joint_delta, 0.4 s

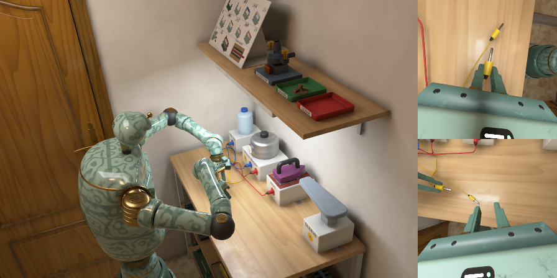R joints 87 34 -78 128 -154 112 30, 432 -72 1049, 42 16 -89, 42 -91 3, 30. L joints 94 46 -104 103 -95 64 -57, 466 131 947, -2 -44 -90, -100 1 1, 16. Torso joints 345. Base. Camera 123 -1395 2166, 17 84 -52, 96 -25 -9

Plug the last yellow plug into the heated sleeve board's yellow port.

R607380350411504524826500 L517593500538411461771484 B500500500
